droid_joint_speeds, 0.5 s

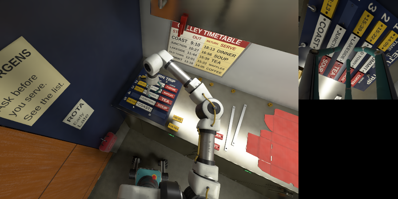R joints 113 12 -89 60 -83 99 -111, 666 33 45, 0 0 -100, 94 -35 0, 49, tips 0 -34 199, 25 15 199, -25 15 199. Torso joints 201. Base. Camera 217 3 819, 45 5 -89, 10 -99 0

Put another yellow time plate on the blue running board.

[0.04, 0.57, 0.11, 0.94, 0.11, 0.07, 0.44, 0.68, 0.000, 0.003, 0.000, 0.004, 0.000, 0.000, -0.003, 0.002, 0.002, 0.000, 0.000, 0.000, 0.000]
